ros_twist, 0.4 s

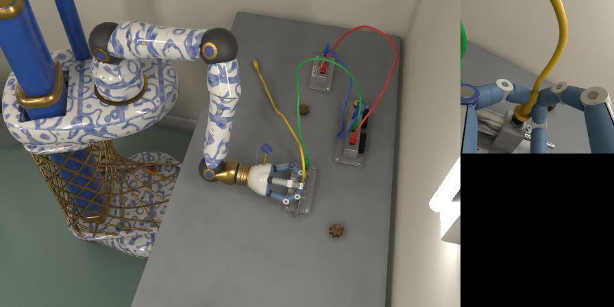R 529 -414 80, 93 -37 0, -37 -93 -1, 4, tips 0 -17 132, 7 4 132, -4 4 132. Base. Camera 243 -1046 1174, 8 57 -82, 99 -14 0

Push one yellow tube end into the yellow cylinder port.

twist: {linear: {x: -0.001, y: 0.000, z: -0.021}, angular: {x: 0.00, y: 0.00, z: 0.00}}
gripper: {position: 0.028}
thumb: {thumb_x: 0.000, thumb_y: 0.003, thumb_z: -0.001}
index: {index_x: 0.000, index_y: 0.000, index_z: 0.000}
middle: {middle_x: 0.003, middle_y: -0.002, middle_z: -0.002}
cmd_vel: {linear: {x: 0.000, y: 0.000}, angular: {z: 0.000}}
